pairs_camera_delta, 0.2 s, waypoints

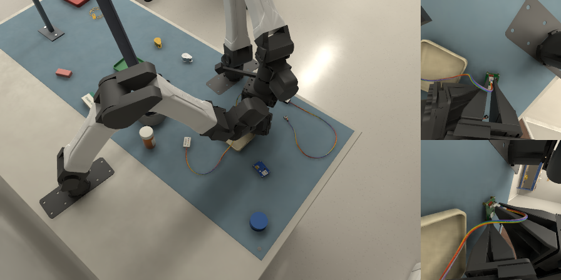R 125 -95 1000, 55 -30 78, 7 -91 -40, 0. L 103 -123 999, -6 49 87, 44 -77 46, 9. Camera 823, -1 -52 -85

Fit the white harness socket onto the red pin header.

R: position x=-1 y=+0 z=+0 rotation rx=-0.1 ry=+0.0 rz=+0.1 grip=+1 | L: position x=+0 y=+2 z=+2 rotation rx=+0.4 ry=-0.5 rz=+0.3 grip=-9
